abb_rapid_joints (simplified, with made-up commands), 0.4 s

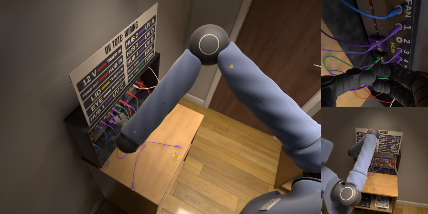R joints 117 -7 -134 105 -69 -22 -150, 841 40 194, 69 -26 -67, 68 -7 73, 0, tips 0 -9 158, 15 5 159, -15 7 160. Torso joints 776. Base. Camera 311 341 1132, 41 -45 -79, -68 -73 7
MoveAbsJ [117.2,-6.5,-134.3,104.5,-68.5,-22.4,-149.9], v10, fine, tool0;
g_MoveTo 0.0;
Set_thumb [0.0,-9.2,158.1];
Set_index [15.2,5.2,158.7];
Set_middle [-15.2,7.5,159.6];
Set_torso [775.7];
Set_base [0.0,0.0,0.0];

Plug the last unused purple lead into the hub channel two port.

MoveAbsJ [113.1,-6.0,-134.4,97.3,-67.0,-25.0,-160.6], v150, fine, tool0;
Set_thumb [0.0,-7.4,156.9];
Set_index [15.2,5.4,158.3];
Set_middle [-15.2,4.5,158.4];
Set_torso [774.7];
